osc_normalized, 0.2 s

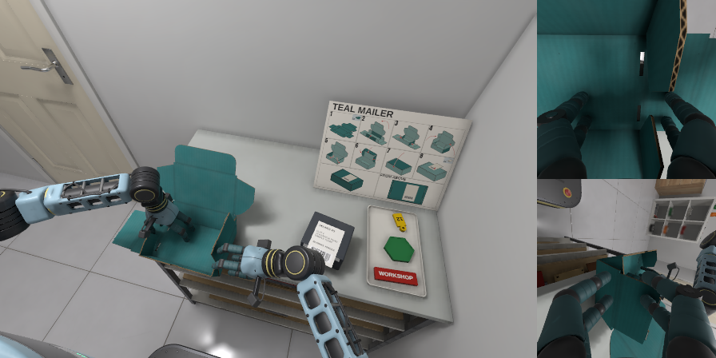R 374 -141 898, 4 83 -55, -15 55 82, 39, tips 18 -28 131, 19 28 131, -19 27 131, -19 -27 131. L 460 81 815, 0 0 -100, 2 100 0, 99, tips 19 57 131, 19 -58 131, -19 -58 131, -19 57 131. Base. Camera 148 -316 1548, 61 17 -78, 25 -97 -1

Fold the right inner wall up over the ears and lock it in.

[0.001, -0.079, -0.013, 0.032, -0.043, -0.030, 0.77, 0.000, 0.073, -0.019, 0.000, -0.104, -0.032, 0.000, -0.108, -0.031, 0.000, 0.104, -0.032, 0.001, 0.002, -0.001, 0.000, 0.000, 0.000, -0.73, 0.000, 0.000, 0.000, 0.000, 0.000, 0.000, 0.000, 0.000, 0.000, 0.000, 0.000, 0.000, 0.000, 0.000, 0.000]
